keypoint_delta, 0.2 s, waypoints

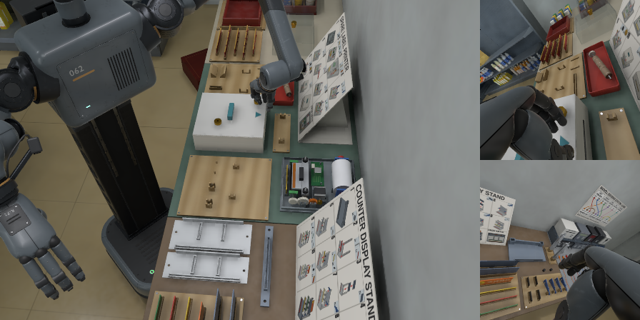R -348 649 332, 0 100 0, 65 0 -76, 96, tips 17 -13 122, 29 106 123, 6 107 125, -18 107 121. L 42 988 1061, 2 100 -5, 38 -5 -92, 29, tips 17 -24 123, 26 -70 125, 6 -69 124, -13 -40 66. Base. Camera 1125, -4 77 64, 100 5 0

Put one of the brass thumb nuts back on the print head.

R500500500500500499500500499 L479500547513500506494501495t500500500i500500500r500500500 B500500500
